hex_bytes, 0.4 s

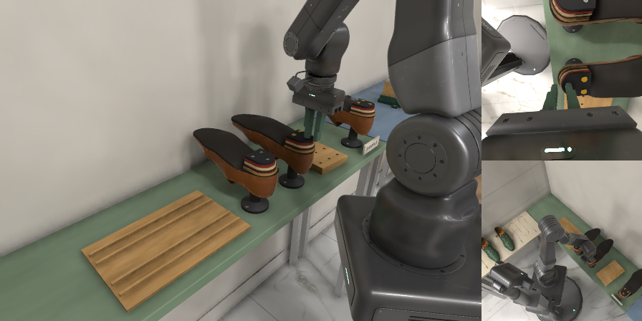R 176 355 734, -2 100 1, -70 -2 71, 16. Camera 519, 0 50 86, 100 0 0

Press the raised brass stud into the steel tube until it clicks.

7FA81672F800800800DA2
